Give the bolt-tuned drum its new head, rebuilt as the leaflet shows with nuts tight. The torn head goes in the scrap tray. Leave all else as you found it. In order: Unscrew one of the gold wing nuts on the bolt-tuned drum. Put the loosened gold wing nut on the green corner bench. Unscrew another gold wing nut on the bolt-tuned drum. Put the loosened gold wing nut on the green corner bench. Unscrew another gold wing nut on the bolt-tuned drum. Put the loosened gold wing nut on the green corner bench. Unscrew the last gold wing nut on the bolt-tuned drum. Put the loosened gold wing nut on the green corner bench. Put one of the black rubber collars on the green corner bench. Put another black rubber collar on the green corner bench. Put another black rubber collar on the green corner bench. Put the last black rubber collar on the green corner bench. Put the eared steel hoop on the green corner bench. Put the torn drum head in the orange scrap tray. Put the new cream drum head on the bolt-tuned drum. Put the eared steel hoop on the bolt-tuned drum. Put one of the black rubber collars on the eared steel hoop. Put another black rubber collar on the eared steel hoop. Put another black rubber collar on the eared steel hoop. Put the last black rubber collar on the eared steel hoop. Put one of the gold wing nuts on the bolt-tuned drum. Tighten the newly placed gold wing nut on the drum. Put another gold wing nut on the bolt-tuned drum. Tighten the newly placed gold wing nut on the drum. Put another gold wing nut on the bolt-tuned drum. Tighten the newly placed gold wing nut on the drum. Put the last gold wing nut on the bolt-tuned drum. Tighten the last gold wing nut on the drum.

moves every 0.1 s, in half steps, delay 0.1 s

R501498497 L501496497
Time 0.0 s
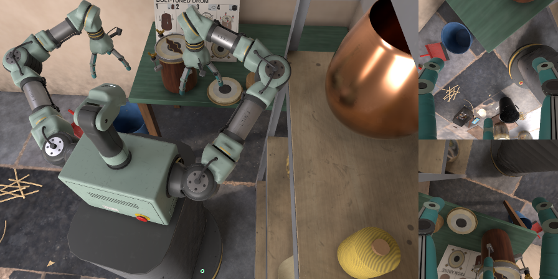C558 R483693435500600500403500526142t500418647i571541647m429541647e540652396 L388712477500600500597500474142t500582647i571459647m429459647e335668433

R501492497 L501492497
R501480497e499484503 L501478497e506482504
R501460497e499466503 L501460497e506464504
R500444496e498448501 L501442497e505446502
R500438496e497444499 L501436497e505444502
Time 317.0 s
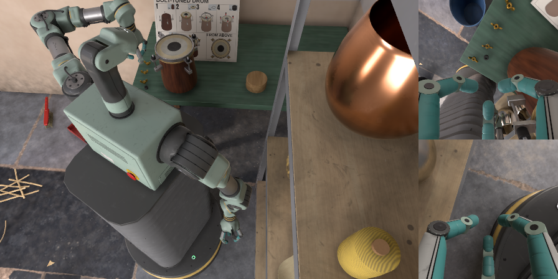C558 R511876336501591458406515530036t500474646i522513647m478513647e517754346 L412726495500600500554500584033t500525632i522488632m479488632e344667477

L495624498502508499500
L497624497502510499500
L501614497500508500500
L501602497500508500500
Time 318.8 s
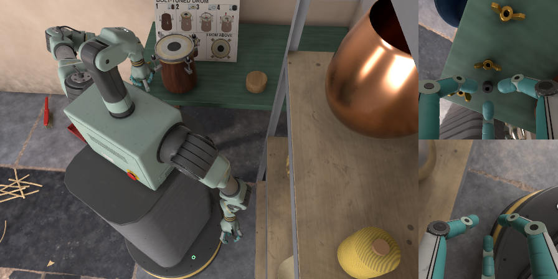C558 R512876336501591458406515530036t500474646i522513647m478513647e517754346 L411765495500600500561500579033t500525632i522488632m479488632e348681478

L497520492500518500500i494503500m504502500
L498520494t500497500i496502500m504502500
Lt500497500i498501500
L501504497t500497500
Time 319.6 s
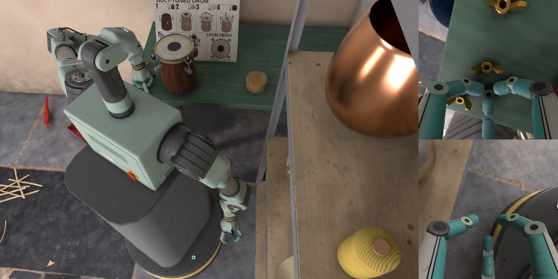C558 R512876336501591458406515530036t500474646i522513647m478513647e517754346 L411769494500600500567500574015t500517632i512493632m487493632e348682478

L501478497t500498499i497502498
L499476498t500497499i496502498m504502498
L499480498
hold
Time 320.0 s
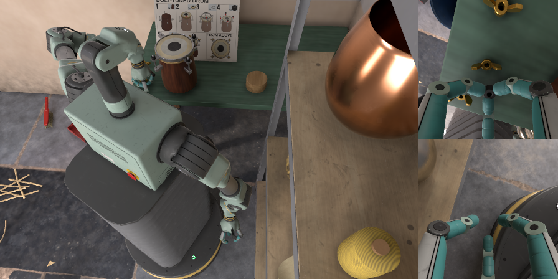C558 R512876336501591458406515530036t500474646i522513647m478513647e517754346 L411766494500600500568500574013t500517632i512493632m488493632e347681478

hold
hold
L501476497500506500500
L501450497500510500500
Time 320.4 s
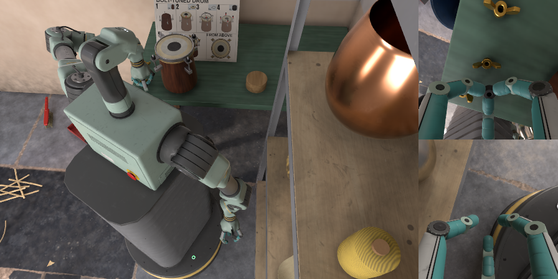C558 R512876336501591458406515530036t500474646i522513647m478513647e517754346 L411765494500600500568500573013t500516632i512493632m488493632e347681478

L501416497500518500500
L499394498500522500500e489454498
L500378500500526500500e489448498
L502374499498526501500m504503497
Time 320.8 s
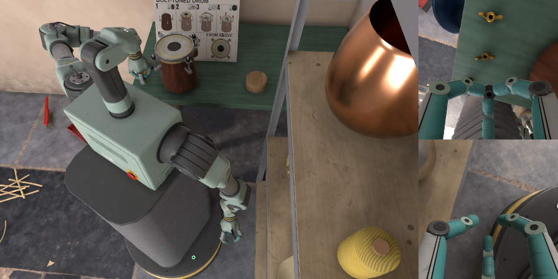C558 R511876336501591458406515530036t500474646i522513647m478513647e517754346 L411748494500600500576500565013t500516632i512493632m488493632e345674477

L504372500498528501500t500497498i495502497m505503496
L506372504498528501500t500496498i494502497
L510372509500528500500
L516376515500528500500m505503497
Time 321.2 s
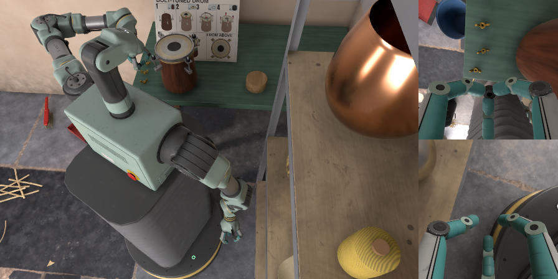C558 R512876336501591458406515530036t500474646i522513647m478513647e518754346 L412726495500600500586500551013t500516632i511493632m488493632e344666477

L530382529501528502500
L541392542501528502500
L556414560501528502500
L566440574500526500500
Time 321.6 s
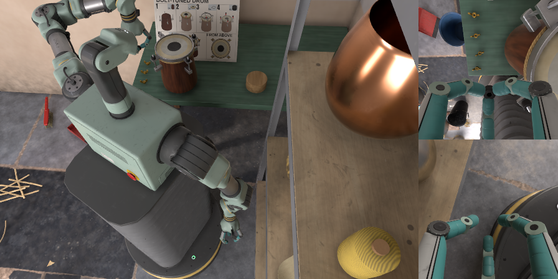C558 R512876336501591458406515530036t500474646i522513647m478513647e518754346 L418708502500600500594500535013t500516632i511493632m488493632e352657481

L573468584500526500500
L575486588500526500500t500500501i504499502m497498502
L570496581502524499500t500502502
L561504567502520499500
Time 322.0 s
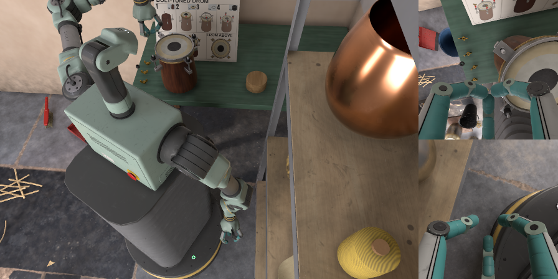C558 R512876336501591458406515530036t500474646i522513647m478513647e518754346 L431704518500600499598501520009t500514631i510494631m489494631e368653487

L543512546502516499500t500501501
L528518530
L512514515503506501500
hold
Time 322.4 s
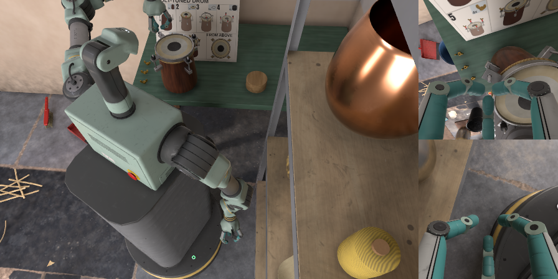C558 R512876336501591458406515530036t500474646i522513647m478513647e518754346 L437707525500600499599501513013t500515632i512493632m488493632e377653489

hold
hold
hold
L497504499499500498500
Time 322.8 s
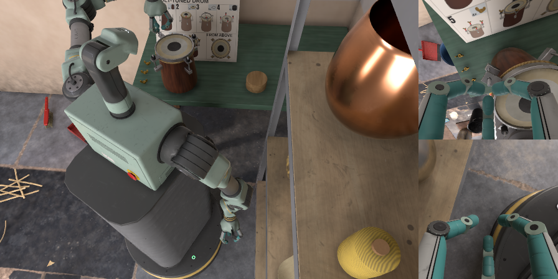C558 R512876336501591458406515530036t500474646i522513647m478513647e518754346 L437707525499600500599501512013t500515632i512493632m488493632e377653489

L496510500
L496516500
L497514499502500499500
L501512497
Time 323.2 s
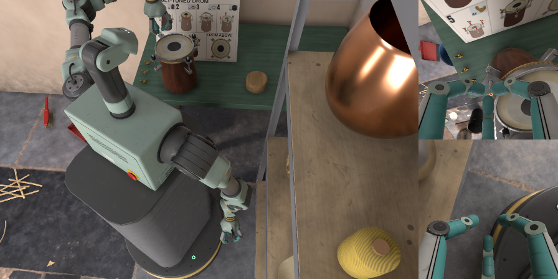C558 R512876336501591458406515530036t500474646i522513647m478513647e518754346 L436710525500600499599500512013t500515632i513493632m488493632e376655489

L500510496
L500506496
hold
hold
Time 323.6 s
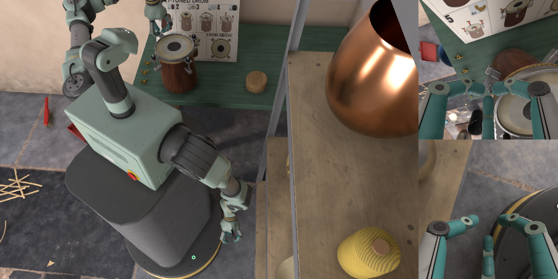C558 R512876336501591458406515530036t500474646i522513647m478513647e518754346 L436711525500600500599500512013t500515632i513493632m488493632e375656489

hold
L499508498
L499518498
L499522498
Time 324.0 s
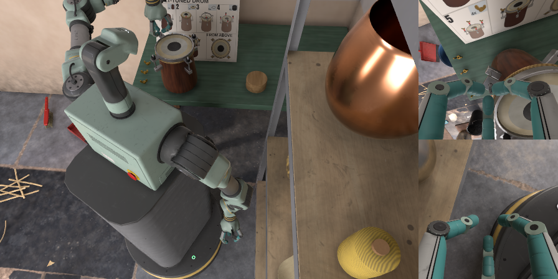C558 R512876336501591458406515530036t500474646i522513647m478513647e518754346 L436713525500600500599500512013t500515632i513493632m488493632e375657490

L501516497
L500508496
hold
hold
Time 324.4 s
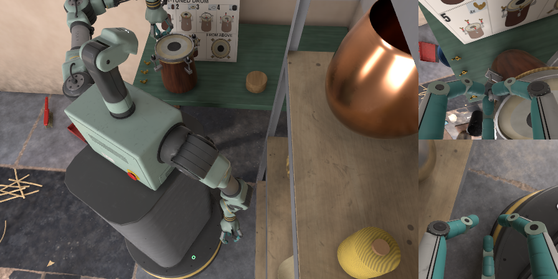C558 R512876336501591458406515530036t500474646i522513647m478513647e518754346 L436715525500600500599500512013t500515632i513493632m488493632e375658490

hold
Lt500504500i504498500m496498500
L499496498t500515501i511493500m489493500
Lt500520500i513492500m487492500
Lt500519500
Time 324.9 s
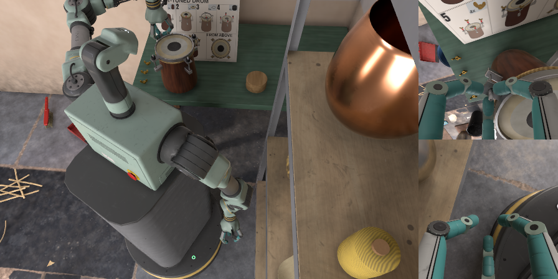C558 R512876336501591458406515530036t500474646i522513647m478513647e518754346 L436715525500600500599500512027t500523633i518489632m482489632e375658490

Lt500509500
Lt500498500
L501492497t500494500
L499472498500498500500
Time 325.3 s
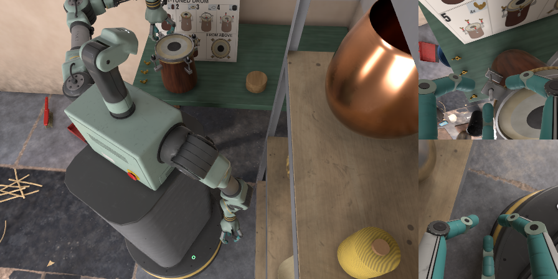C558 R512876336501591458406515530036t500474646i522513647m478513647e518754346 L436715525500600500599500512047t500534633i526485632m474485632e375658490

L497450499500490500500
L481436505500454500500t500499500
L460440513500414500500
L436474523500382500500
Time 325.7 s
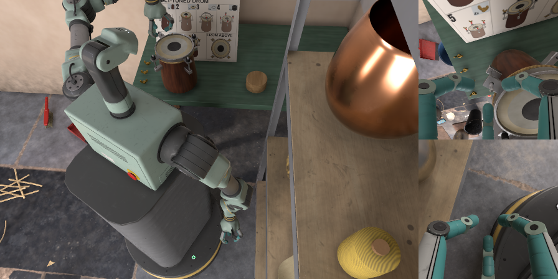C558 R512876336501591458406515530036t500474646i522513647m478513647e518754346 L435708526500600500596500526044t500530633i526485632m474485632e374654489

L423512528500370500500
L419548530500368500500
L426564530500368500500
L436576523500370500500
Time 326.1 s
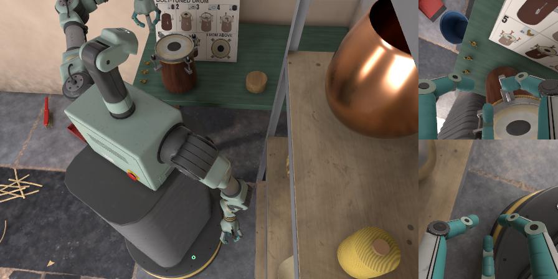C558 R512876336501591458406515530036t500474646i522513647m478513647e518754346 L422710531500600500550500586044t500530633i526485632m474485632e366660487

L447584519500370500500
L458590513500370500500
L466594512501368502500
L473598508501368502500
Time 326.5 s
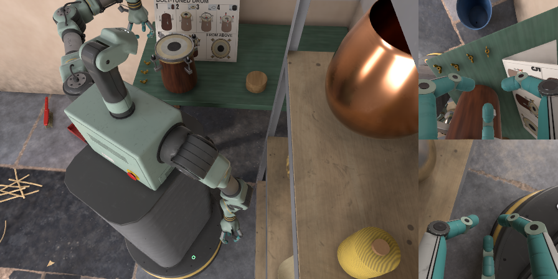C558 R511876336501591458406515530036t500474646i522513647m478513647e518754346 L413725535500600500474500597044t500530633i526485632m474485632e361670486

L481600505501368502500
L486600503502368499500
L490600502502370499500
L494596500502374499500
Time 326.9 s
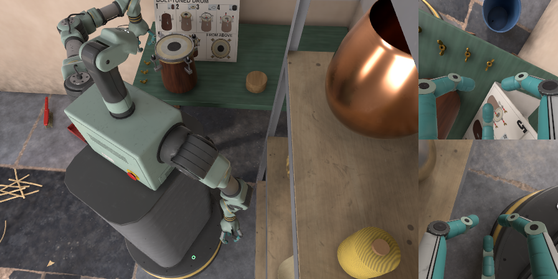C558 R512876336501591458406515530036t500474646i522513647m478513647e518754346 L409743536500600500413500549044t500530633i526485632m474485632e361681485

L496590500500384500500
L499574498500410500500
L501556497500438500500
L501530497502468499500
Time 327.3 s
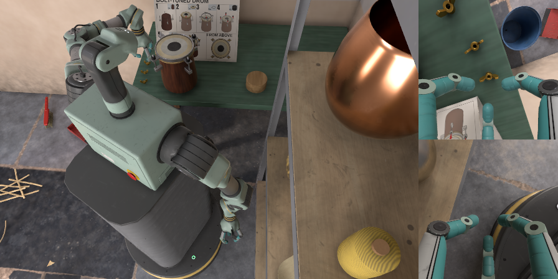C558 R512876336501591458406515530036t500474646i522513647m478513647e518754346 L408759537500600499401500486044t500530633i526485632m474485632e363690484

L500512496
hold
hold
hold
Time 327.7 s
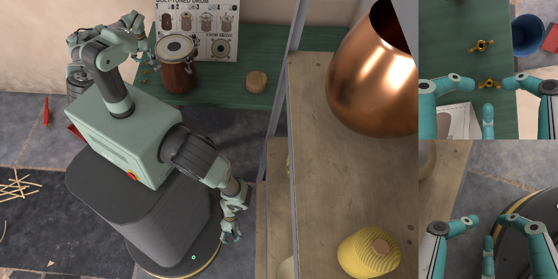C558 R512876336501591458406515530036t500474646i522513647m478513647e518754346 L408762537500600500403500477044t500530633i526485632m474485632e363691484

L501510497500498500500t500494500i497502500m503502500
L499522498t500487500i490506500m510506500
L501534497t500487500i490506500
L499532498500498500500t500490500i490506500m510506500
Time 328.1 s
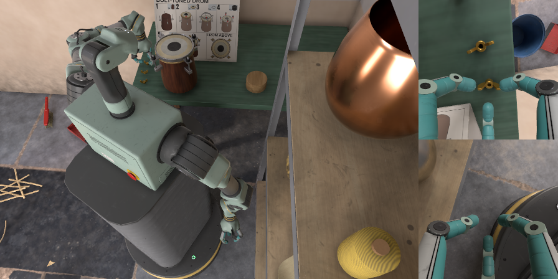C558 R512876336501591458406515530036t500474646i522513647m478513647e518754346 L408765537500600500403500476031t500522633i521488633m479488633e364693483

L501522497t500502499i499501499m501501499
Lt500500498i496502497m504502497
L501498497t500499500i496502500m504502500
Li497502501m503502501
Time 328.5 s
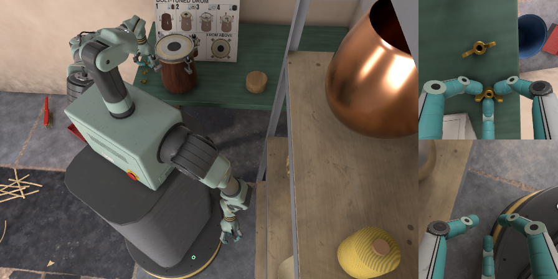C558 R511876336501591458406515530036t500474646i522513647m478513647e518754346 L408769537500600500403500475019t500518631i515491631m485491631e365695483

Lt500497501i498501501m502502501
Lt500500499i500500499m500500499
L501490497t500499498i497501497m503502497
L501482497t500497497i495503496m505503496
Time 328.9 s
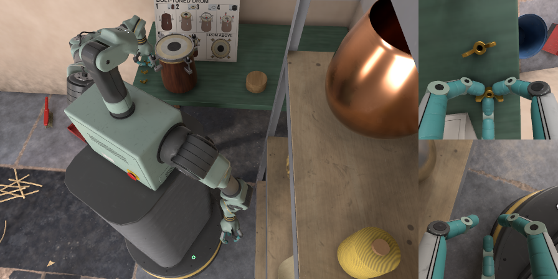C558 R512876336501591458406515530036t500474646i522513647m478513647e518754346 L408769537500600500403500475015t500516632i513493632m487492632e365695483

L501472497t500497498
L499470498i496502498m505503497
L499476498t500497499
Li498501499m504503498
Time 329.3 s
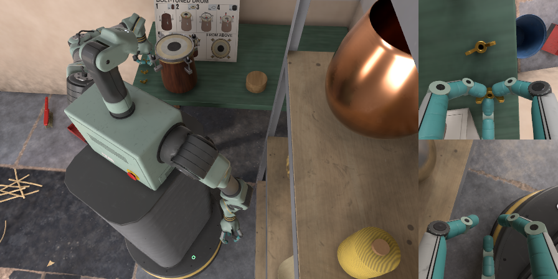C558 R512876336501591458406515530036t500474646i522513647m478513647e518754346 L408765537500600500403500475011t500515631i511494630m488493631e364693484

Lt500498499
Li497501499
hold
L501492497
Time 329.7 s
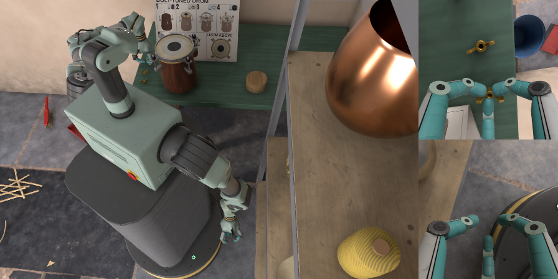C558 R512876336501591458406515530036t500474646i522513647m478513647e518754346 L408764537500600500403500475011t500515631i511495630m488493631e364693484

L501472497500498500500
L501448497500494500500
L499414498500490500500
L499392496500486500500
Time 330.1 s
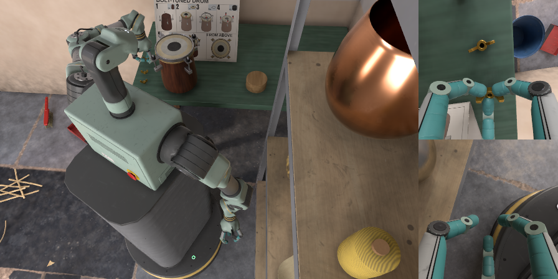C558 R511876336501591458406515530036t500474646i522513647m478513647e518754346 L408759537500600500404500473011t500515631i511495631m488493631e362689484

L501374497500484500500
L503370497500484500500
L509370495500484500500
L516370492500484500500t500497499i496501498m505503497
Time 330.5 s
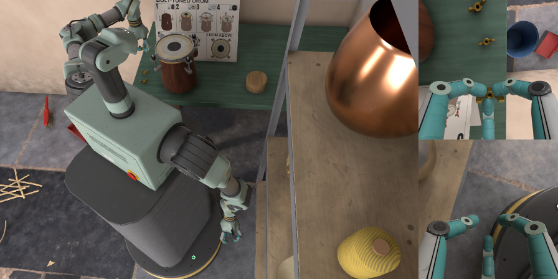C558 R512876336501591458406515530036t500474646i522513647m478513647e518754346 L409739537500600500406500465011t500515631i511495631m488493631e360679485

L530374489498484501500
L546378485498484501500
L566392482498484501500t500496498m505504497
L583406476500482500500
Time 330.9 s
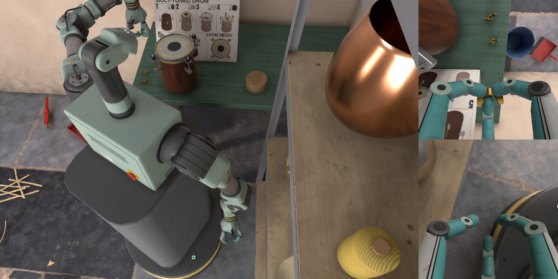C558 R512876336501591458406515530036t500474646i522513647m478513647e518754346 L414717535500600499410500456011t500514631i510494631m488493632e365669488

L600426472500484500500
L610444468500484500500
L618464467500484500500
L622480466500482500500i495502497m507503496
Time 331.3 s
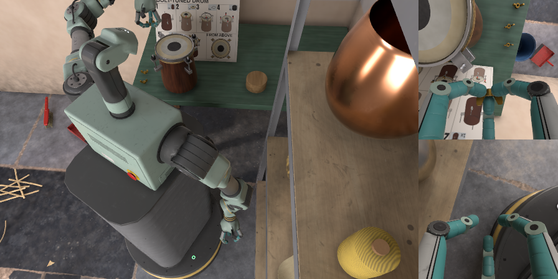C558 R512876336501591458406515530036t500474646i522513647m478513647e518754346 L431705531500600499415500447011t500514631i510494631m487494632e378664491

L625490464500484500500
L625496464500484500500
L624498465502484499500
L618498467502484499500
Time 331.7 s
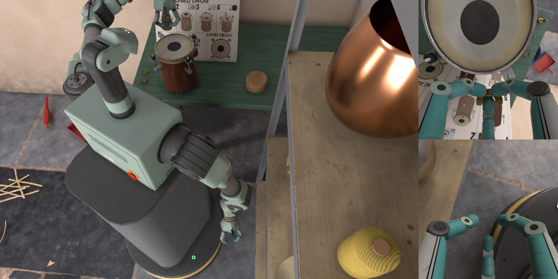C558 R512876336501591458406515530036t500474646i522513647m478513647e518754346 L453704526500600499421500438010t500514631i510494631m488493632e396663492

L606500470502486499500
L590502473500488500500
L565510480500490500500
L542516487
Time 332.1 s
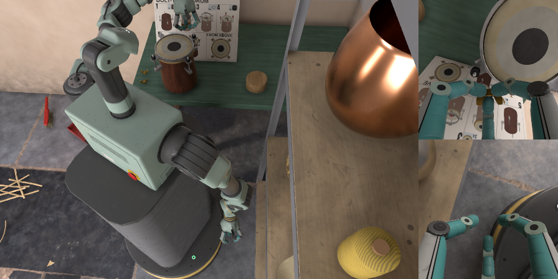C558 R512876336501591458406515530036t500474646i522513647m478513647e518754346 L472704521500600500427500432010t500514631i510494631m488493632e412664491

L521514492
L507506495
L499498498501500497500
hold
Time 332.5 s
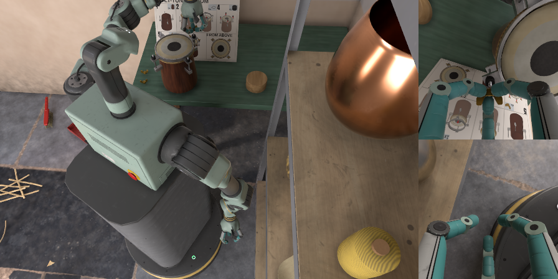C558 R512876336501591458406515530036t500474646i522513647m478513647e518754346 L476707520500600499428500431010t500514631i510494631m488493632e414665491

L497498499
hold
L497506499t500498499m507503495
L496510500
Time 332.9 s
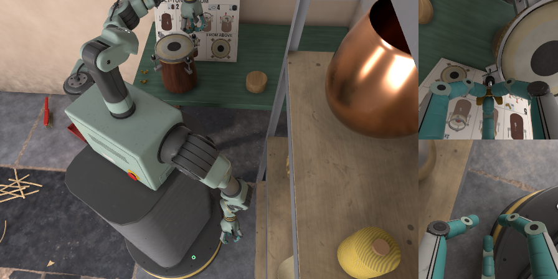C558 R512876336501591458406515530036t500474646i522513647m478513647e518754346 L476707520501600500428500430010t500514631i510494631m488493632e413666491

L496516500
L496514500
L497514499
L497510499
